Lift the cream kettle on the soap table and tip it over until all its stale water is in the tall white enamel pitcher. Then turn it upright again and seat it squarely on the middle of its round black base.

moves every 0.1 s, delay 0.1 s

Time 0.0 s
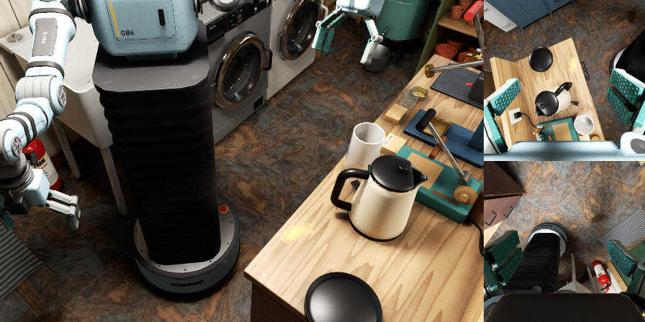C548 R397682371500600500400500490120e392644427 L554625437473584453446528579120e561604518

hold
L500499500500498500500
L502497499500493503500
L505495498501484507500
L508492497501474510500
L510489495501468513500
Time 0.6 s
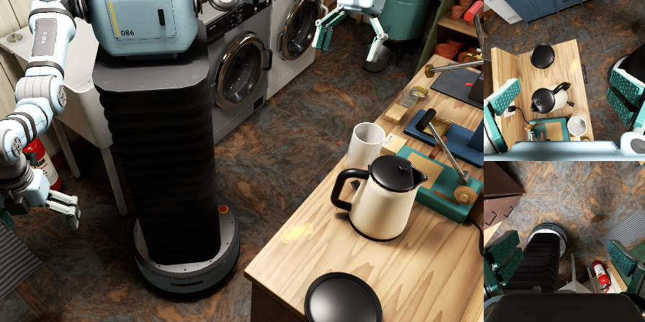C548 R397682371500600500400500490120e392644427 L555624437476583449431523569120e561605518

L511486494500464517500
L510485495499466518500
L508487495498471516500
L507490496498478512500
L504494498498488506500
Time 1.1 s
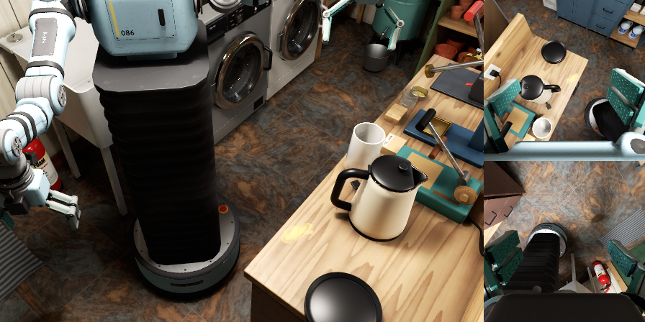C548 R397682371500600500400500490120e392644427 L561616434488576436401495514120e562610518

L501498499499496502500
hold
hold
hold
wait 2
R500501500 L500501501e500502500
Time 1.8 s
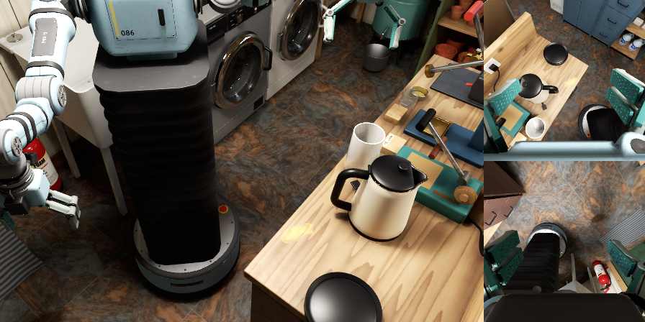C548 R397682371500600500400500490120e392644427 L561616434489575435401494510120e562611518

R500504500 L500504501e500505500
R500508500e500509500 L500508500e500509500
R500511500e500512500 L500511500e500512500
R499515500e500516500 L499515500e500515501
R499519501e500520500 L499520500e500521499
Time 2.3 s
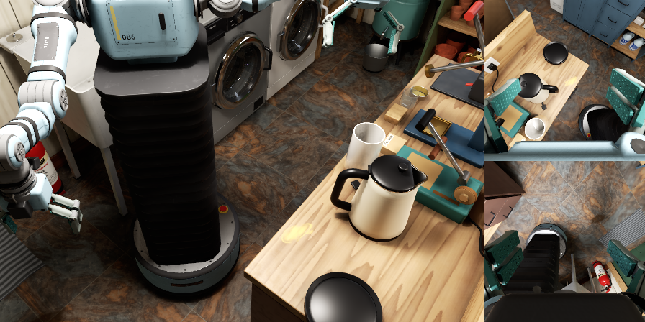C548 R397688371500600500400500490120e392649428 L561621434489575435401494510120e562616517

R500522500e500522500 L500523501e502532494
R500525500e500523501 L500526501e504544483
R500524500e500523500 L500525500e502535489
R500522500e500522500 L500523500e500525497
R500520500e500521500 L499521502e500520501
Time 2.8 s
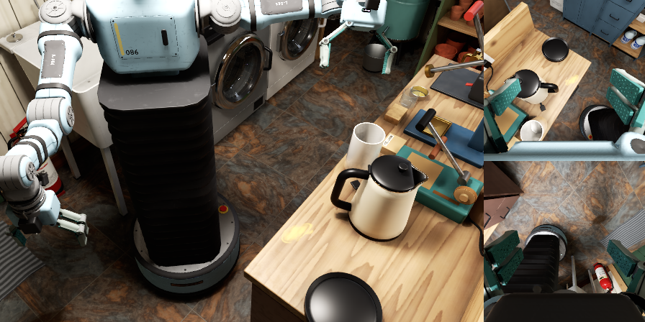C548 R397701371500600500400500490120e392661428 L562634433489575435401494510120e564634513

R499521501e500522500 L499522502e500522499
R499521501e500522500 L499522501e500522500
R500522500e500522500 L500522501e500522500
R500522500e500522500 L500522501e500521501
R500522500e500522500 L500522500e500522500
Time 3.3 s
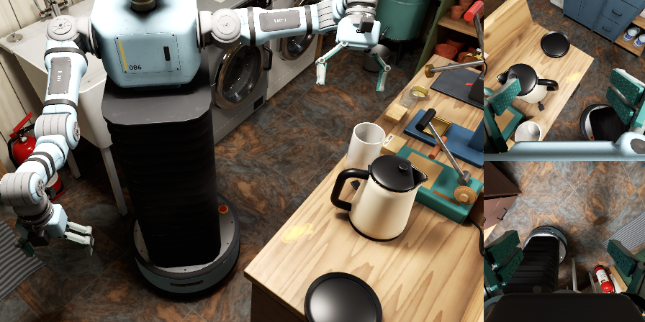C548 R397711371500600500400500490120e392671428 L561645434489575435401494510120e564644513

R500523500e500522500 L500523500e500524498
R500523500e500522500 L499523501e500524498
R500523500e500523500 L499523501e500523499
R500521500e500522500 L500521500e500518503
R500520500e500521500 L500521500e500520500
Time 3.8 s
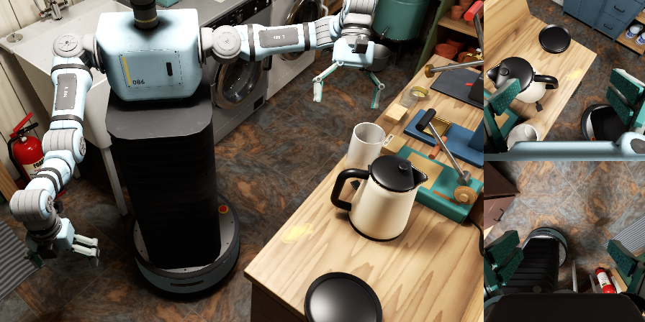C548 R397725371500600500400500490120e392686428 L561658434489575435401494510120e564659513

R500521501e500522500 L500522501e500524497
R500523501e500523500 L500523501e500523498
R500522500e500522500 L500522500e500521501
R499522500e500522500 L499522500e500520501
R499521500e500521500 L499521501e500520501
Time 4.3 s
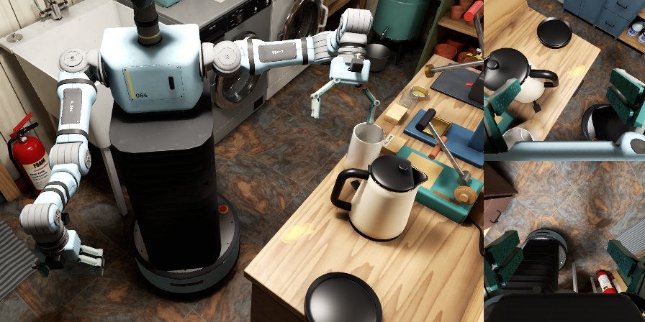C548 R397737371500600500400500490120e392698428 L561671434489575435401494510120e564671513

R500522500e500522500 L500522501e500522499
R500521500e500522500 L500521500e500519502
R500521500e500521500 L500521500e500520501
R500522500e500522500 L500522501e500523498
R500523501e500523500 L500523500e500523499
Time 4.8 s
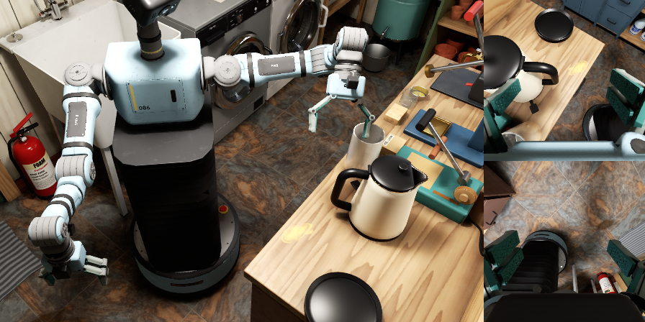C548 R397748371500600500400500490120e392707428 L561681434489575435401494510120e564680513

R500522500e500522500 L500522500e500522500
R500522500e500522500 L499522500e500522500
R500520500e500521500 L499520500e499517504
R500518500e500520500 L500518500e497505513
R499513500e500516499 L500513501e495496517
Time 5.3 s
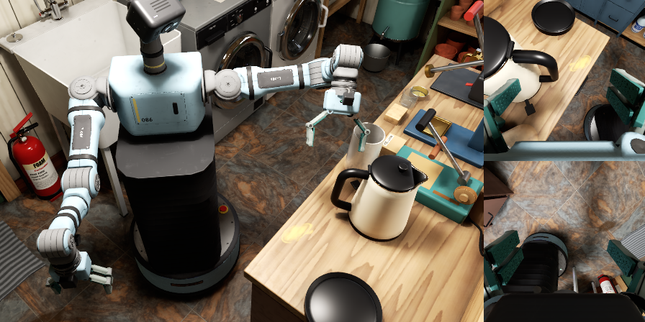C548 R398760371500600500400500490120e392721428 L561694434489575435401494510120e563692515

R499509501e500511499 L500508501e497499509
R500505500e500506500 L500504501e499504502
Le500504499
R500501500
hold
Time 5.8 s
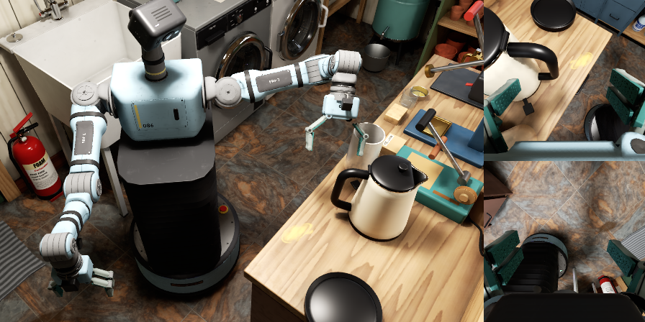C548 R397763371500600500400500490120e392724427 L561696434489575435401494510120e562691518

hold
hold
L500503497500500500460
L500506495500501499460
L502512491500501498460
L506517488501501498460
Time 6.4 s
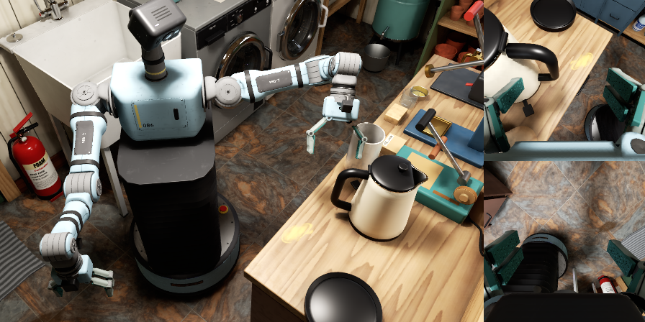C548 R397763371500600500400500490120e392724427 L562698432489575435401495511097e563694516

L509522484501501496467
L510524482501501495500
L506522482500499497500
L501520484500496499500
L498517484500495499500
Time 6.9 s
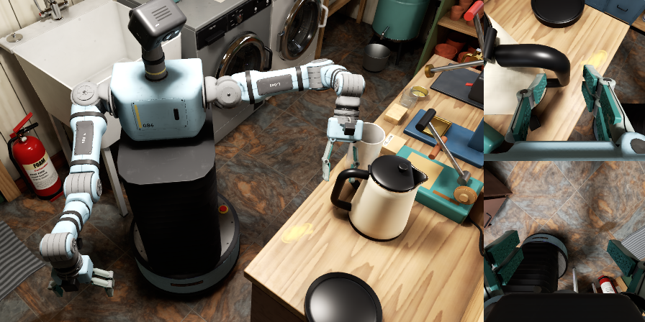C548 R397763371500600500400500490120e392724427 L565709425492577436401499512054e563693514

L498514486500496499500
L498509491499497500500
L499506494499498500500
hold
hold
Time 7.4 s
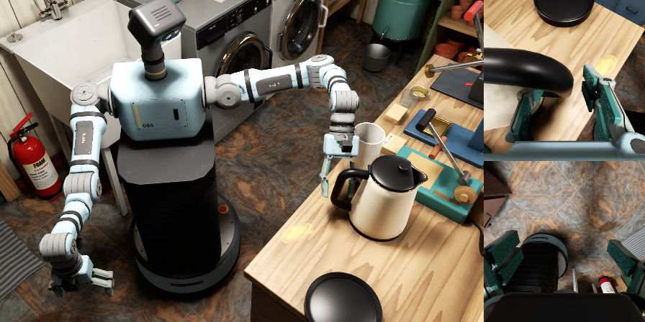C548 R397763371500600500400500490120e392724427 L565717418496577436400500506054e562689513

L500499500
L500500500500500500460
L500500500500500500460
L500500500500500500460
L500500500500500500461
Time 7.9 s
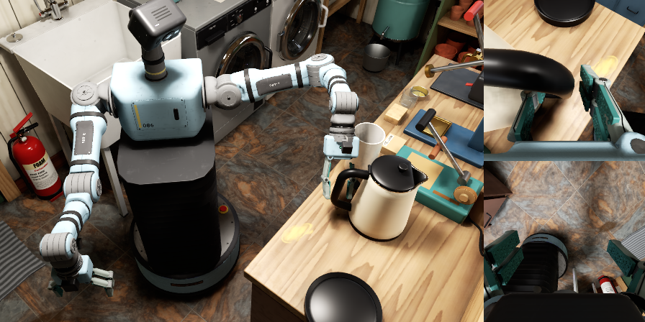C548 R397763371500600500400500490120e392724427 L565717418496577436400500506030e562688513

hold
hold
hold
hold
L501497500
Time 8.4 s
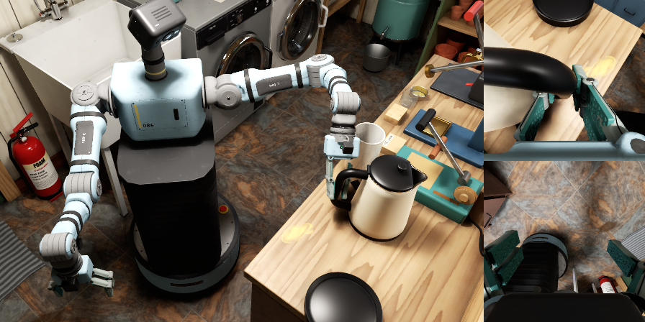C548 R397763371500600500400500490120e392724427 L564717418494577436400497506023e562688513

L501494499
L501488500
L500482501
L499478501
L499476501
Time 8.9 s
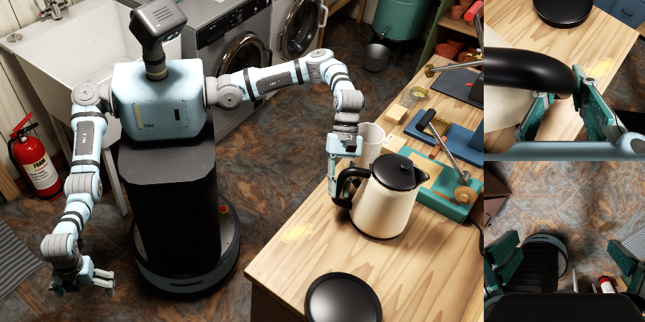C548 R398763370500600500400500490120e392724427 L565713418493577437400495506022e559680513

L499481501
L500487501
hold
hold
L499496501
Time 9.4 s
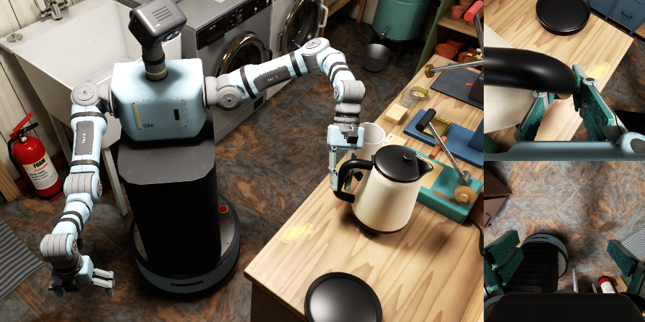C548 R398763371500600500400500490120e392724427 L565708418494577436400496506022e558675513

hold
hold
hold
L497494503499499497500
L495491505499499499500
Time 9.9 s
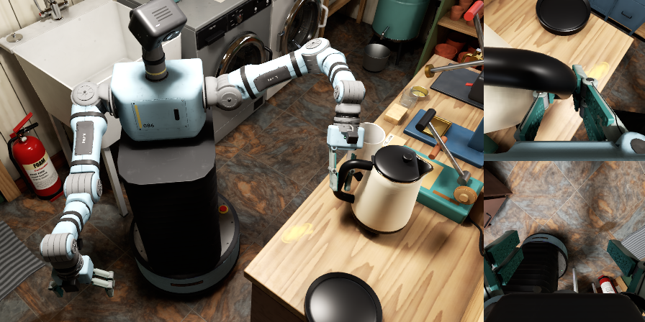C548 R398763371500600500400500490120e392724427 L565708418494577436400496505022e558675513

L490487508500499501500
L486484511501499503500
L481480514501498506500
L477476518501497510500
L475474521501496512500
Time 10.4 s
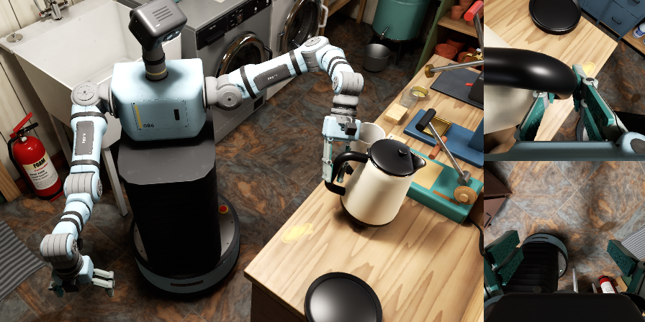C548 R398763371500600500400500490120e392724427 L558701423484576437402481502022e557675517

L475473523501496512500
L477473523501497513500
L478473523502497513500
L481474523502496513500
L484473525501496514500
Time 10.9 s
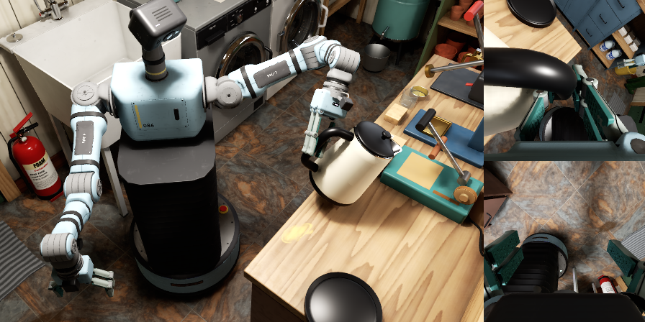C548 R398763371500600500400500490120e392724427 L546688434466569436413451493022e558679523

L487473525501497514500
L490474524501497514500
L493474524500496514500
L496474524500496515500
L499476521500497515500
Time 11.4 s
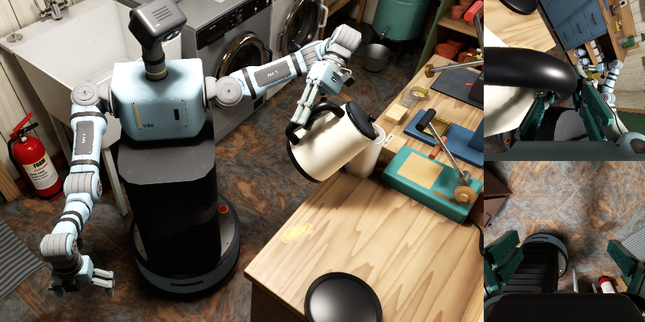C548 R398763371500600500400500490120e392724427 L541674446452555432434426487022e560687525

L502477519500498515500
L505478516499498516500
L508480513499497515500
L511484509499498513500
L512487505499499511500
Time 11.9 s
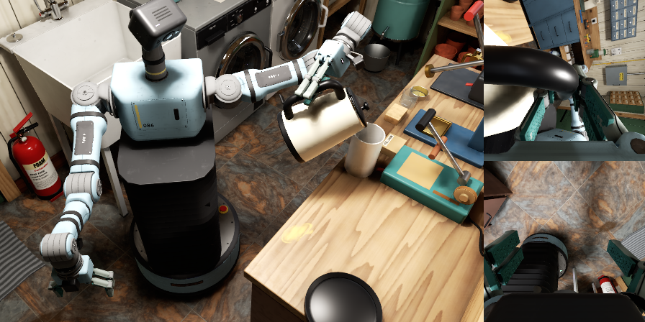C548 R398763371500600500400500490120e392724427 L544662455441537428461409485021e561692523

L509492502499499507500
L505495501500498504500
L501496501500499502500
hold
L498498501
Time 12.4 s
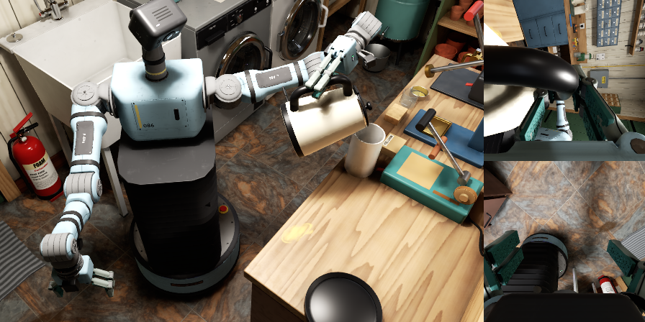C548 R398763371500600500400500490120e392724427 L548660455439530427470406486021e562693523

hold
hold
hold
hold
hold
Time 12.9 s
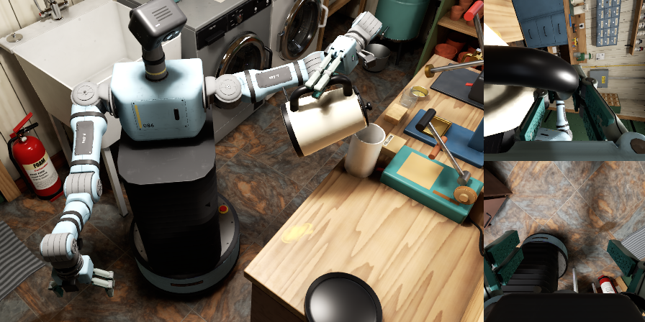C548 R398763371500600500400500490120e392724427 L548660455439530427470406486021e562692523

hold
hold
hold
L501497502500500502500
L503496501500499504500
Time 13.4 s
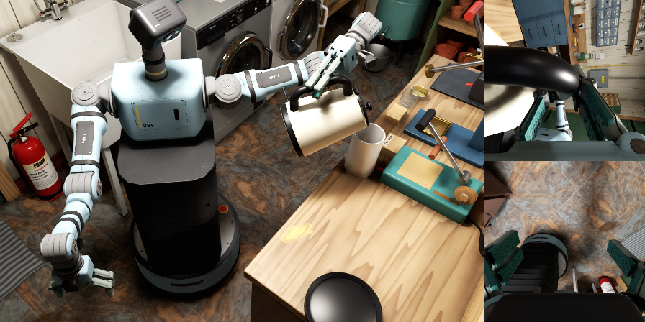C548 R398763371500600500400500490120e392724427 L548660455439530427470406486021e562692523

L507494500500499506500
L510493500499498507500
L511493501499498507500
L510492501499498507500
L508493500499498506500
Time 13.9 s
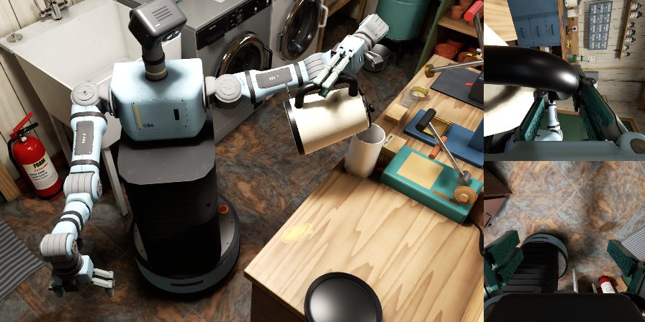C548 R398763371500600500400500490120e392724427 L554658455437521426483402487021e562693522

L507493500499498505500
L507494501499498505500
L508494501499498505500
L508494501499498506500
L507494501500498506500
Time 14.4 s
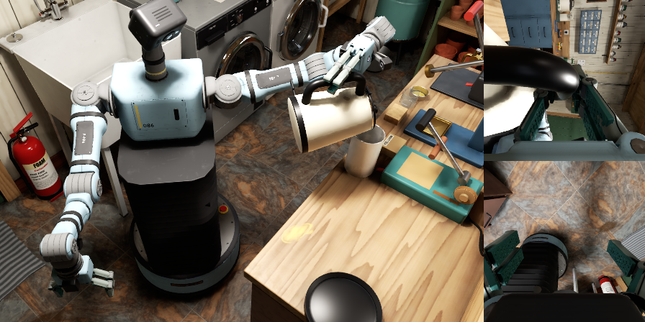C548 R398763371500600500400500490120e392724427 L559655455437514423492401489021e562693521

L507493501499498505500
L507494500499498505500
L508494501499498506500
L508493501499498506500
L508493501499498506500
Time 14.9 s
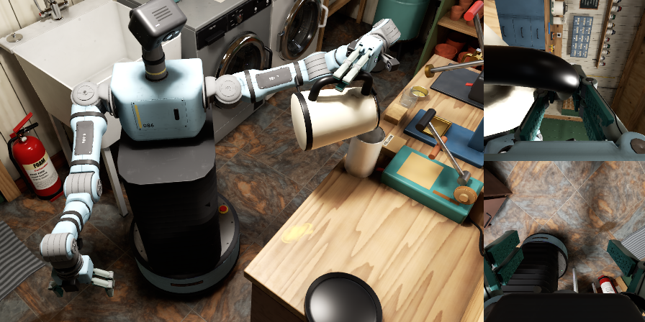C548 R398763371500600500400500490120e392724427 L564654455439507421502401490021e562692522

L507493501499498506500
L507494501499498506500
L507494501499498506500
L508493501499498506500
L508494501499498506500
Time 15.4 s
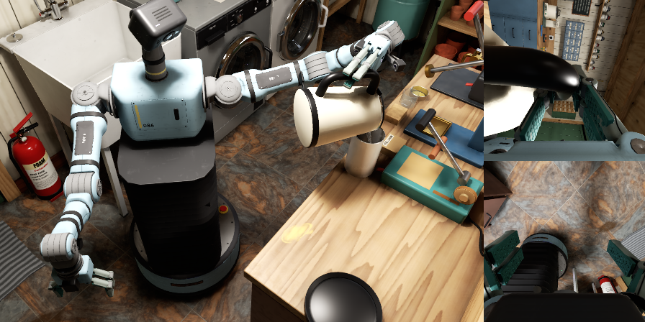C548 R398763371500600500400500490120e392724427 L569652455441500419511401492021e562691521

L507494501498498506500
L507493502498498506500
L508494502499498506500
L509494502499498507500
L510493502498498508500
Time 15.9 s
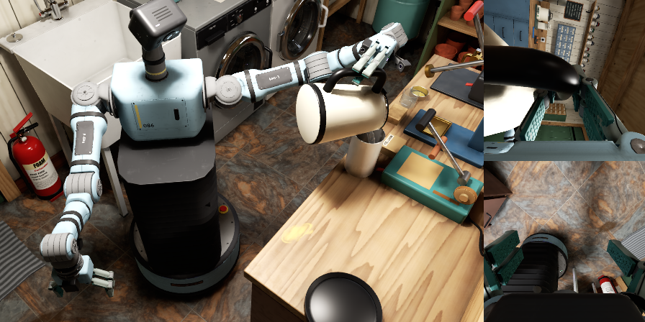C548 R398763371500600500400500490120e392724427 L574650456444493417520402495021e562691521

L510493502498498508500
L509494502498498506500
L506494501498498505500
L502495501
hold
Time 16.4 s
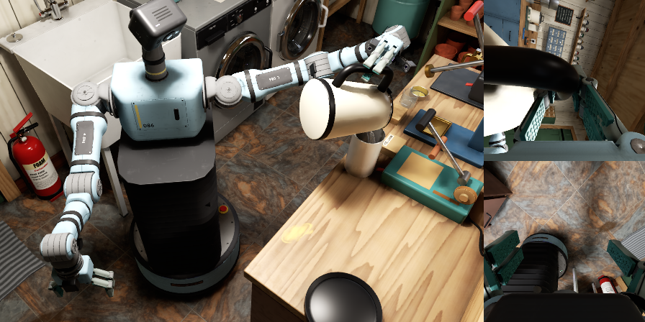C548 R398763371500600500400500490120e392724427 L579648457448485416530405499021e562691521

L499497500500500502500
L499497500
hold
L499497501499501502500
hold
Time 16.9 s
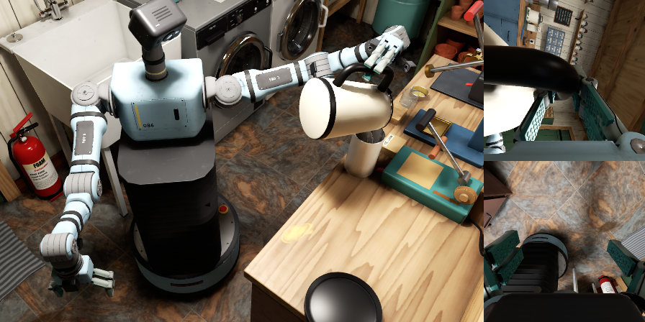C548 R398763371500600500400500490120e392724427 L579648457448485416530405499021e562691521

hold
L499497500500499502500
hold
hold
hold
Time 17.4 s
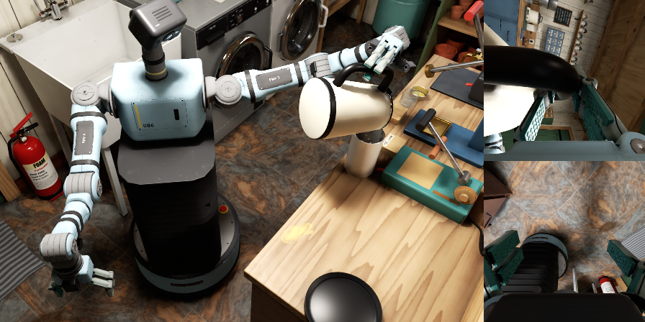C548 R398763371500600500400500490120e392724427 L579648457448484416531405499021e562692520

hold
hold
hold
L498495501
hold
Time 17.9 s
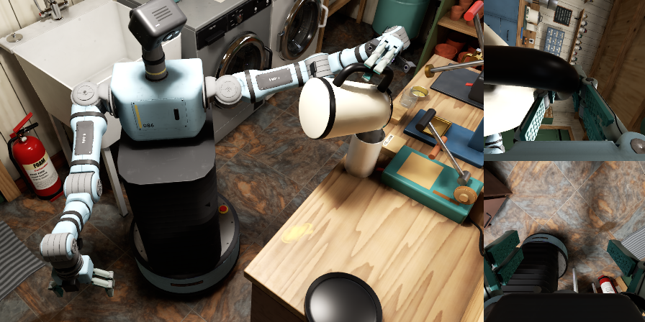C548 R398763371500600500400500490120e392724427 L579648457448484416531405499021e562692520

hold
hold
hold
hold
L497497500500501500500
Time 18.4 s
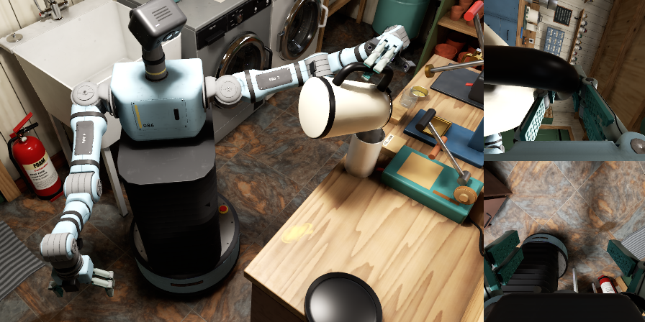C548 R398763371500600500400500490120e392724427 L579648457448484416531405499021e562692520

L493498500500502499500
L487500500501503496500
L482502499502504493500
L477504499502505490500
L473505500502506487500
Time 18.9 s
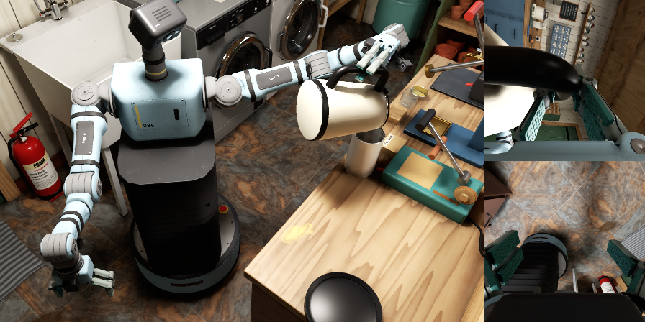C548 R398763371500600500400500490120e392724427 L573649456443493418520402495021e561690522

L472508500503507486500
L473510499503507485500
L475511498502507485500
L476513497502507484500
L478514497501507485500
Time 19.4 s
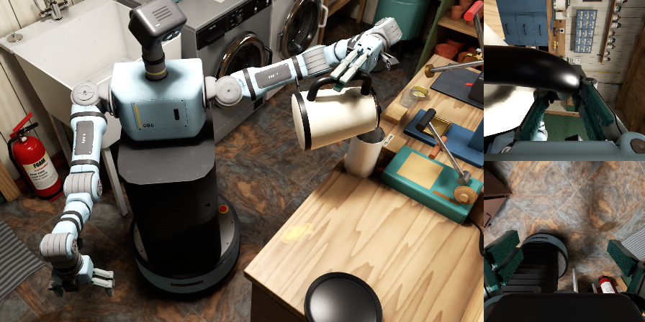C548 R398763371500600500400500490120e392724427 L559656454435516426489401489021e560686523

L479514497501506485500
L481515497501506484500
L482516497501506484500
L483517496500507483500
L484516496500507483500
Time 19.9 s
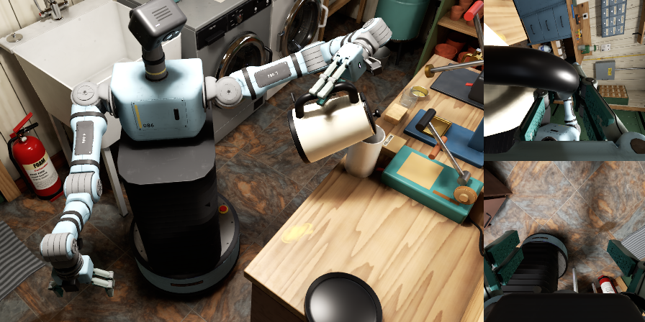C548 R398763371500600500400500490120e392724427 L549665451435538434458410490021e559683524

L486516496500506484500
L487516496499506484500
L488516496498506483500
L489517495498507483500
L490516495498507483500
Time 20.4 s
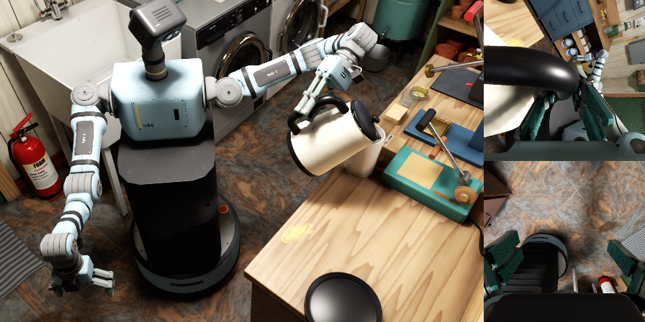C548 R398763371500600500400500490120e392724427 L542675447443556440431428498021e558681525

L491517495497507483500
L491517494496507483500
L492516493496507483500
L493517493496507483500
L493518493495508483500
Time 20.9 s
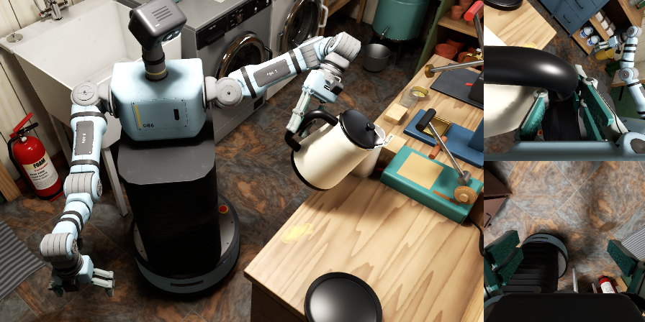C548 R398763371500600500400500490120e392724427 L537685443454569444413452512022e558680524

L493518492494508483500
L494518491493509484500
L494519490493509484500
L494519491493509484500
L494515493493508486500
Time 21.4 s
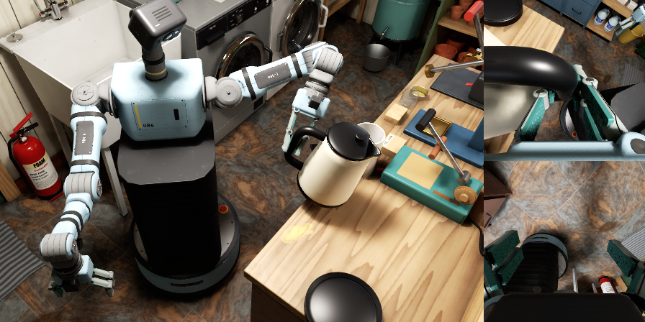C548 R398763371500600500400500490120e392724427 L534697437466575443407480530022e560685521

L495510496494506488500
L497506498495504491500
L498502500497503494500
L498500501498502496500
hold
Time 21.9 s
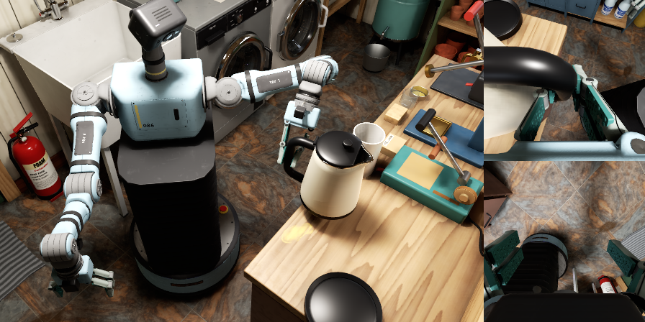C548 R398763371500600500400500490120e392724427 L532702434471575441408495539022e562691517

hold
hold
hold
hold
hold
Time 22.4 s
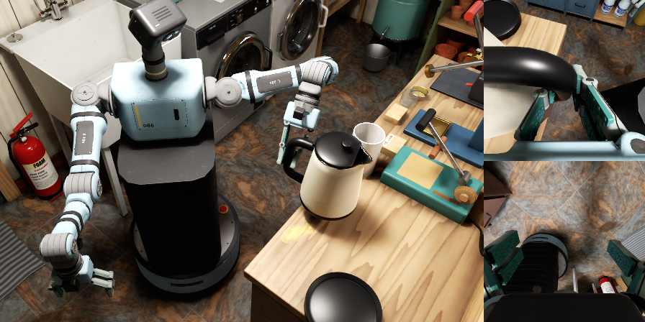C548 R398763371500600500400500490120e392724427 L532703434471575441408496539022e562692517

hold
hold
hold
hold
hold
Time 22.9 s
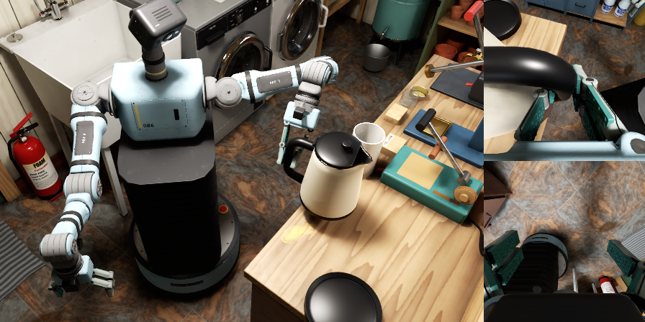C548 R398763371500600500400500490120e392724427 L532703434471575441408496539022e562692517

hold
hold
hold
hold
hold
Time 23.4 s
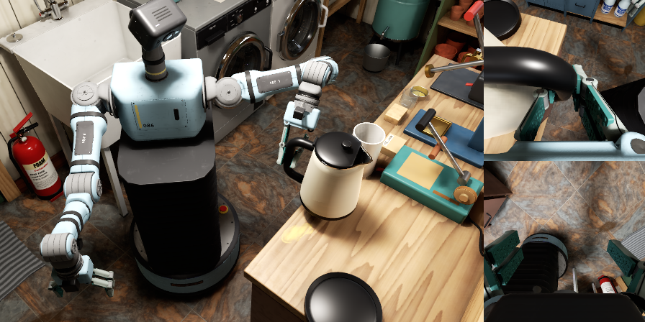C548 R398763371500600500400500490120e392724427 L532703434471575441408496539022e562692517

hold
hold
hold
hold
hold
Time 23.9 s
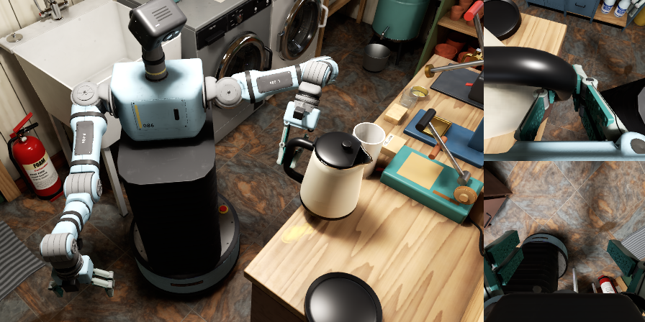C548 R398763371500600500400500490120e392724427 L532703434471575441408496539022e562692517

hold
hold
hold
hold
hold
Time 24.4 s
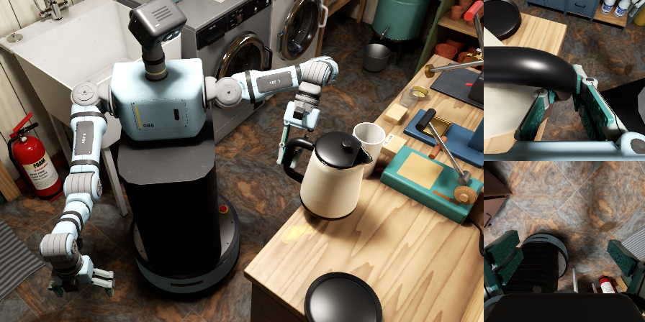C548 R398763371500600500400500490120e392724427 L532703434471575441408496539022e562692517

hold
hold
hold
hold
hold
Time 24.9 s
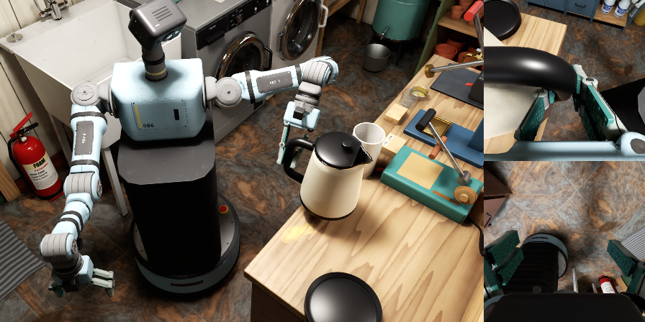C548 R398763371500600500400500490120e392724427 L532703434471575441408496539022e562692517

hold
hold
hold
hold
hold
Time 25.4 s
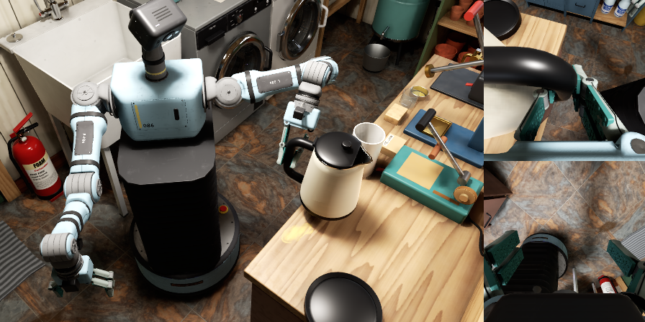C548 R398763371500600500400500490120e392724427 L532703434471575441408496539022e562692517

hold
hold
hold
hold
hold
